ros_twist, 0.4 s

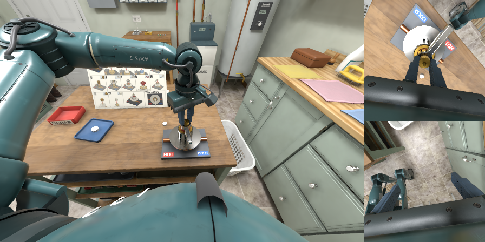R 311 -439 256, 0 0 -100, 0 -100 0, 110. L 420 53 153, 0 1 -100, -66 75 1, 23. Base. Head 10 46. Camera 109 14 470, 69 12 -72, 17 -99 0

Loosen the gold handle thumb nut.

right_twist: {linear: {x: 0.000, y: 0.000, z: 0.000}, angular: {x: 0.00, y: 0.00, z: 0.00}}
right_gripper: {position: 0.110}
left_twist: {linear: {x: -0.019, y: 0.009, z: -0.018}, angular: {x: 0.01, y: 0.01, z: 0.50}}
left_gripper: {position: 0.000}
cmd_vel: {linear: {x: 0.001, y: -0.001}, angular: {z: -0.001}}
head: {pan: 0.00, tilt: 0.00}
